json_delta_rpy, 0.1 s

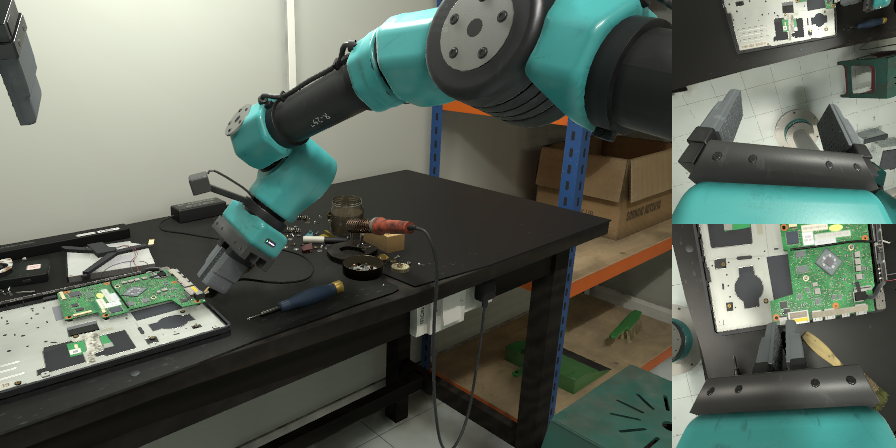R 829 -2 41, 7 66 -75, 98 8 16, 9. L 580 244 316, 43 -15 -89, -25 -97 4, 94. Camera 106 199 358, 84 -45 -31, -47 -88 -1

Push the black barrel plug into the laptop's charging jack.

{"right": {"position": {"x": -0.1, "y": 0.0, "z": -1.1}, "rotation": {"roll": 2.9, "pitch": 0.4, "yaw": 0.6}, "grip": 0.00}}
